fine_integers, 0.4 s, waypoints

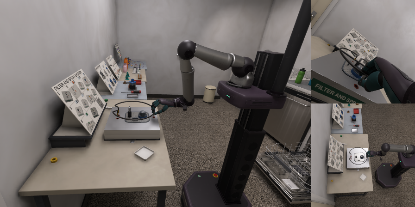R 541 -76 109, 65 -1 -76, 76 -4 65, 5, tips 15 37 124, 20 58 125, 4 54 125, -13 65 121, -28 68 109. Base. Camera 653 884 589, -11 -91 -40, -99 9 6
54146,-7615,10896,18520,17682,6775,489,1494,3660,12390,2039,5850,12489,381,5447,12549,-1321,6474,12109,-2788,6831,10872,0,0,0

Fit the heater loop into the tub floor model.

54042,-7675,9580,18444,17529,6936,0,1328,5375,11770,2079,4922,12136,395,4897,12234,-1319,6251,12019,-2730,6648,10858,-1,0,-1
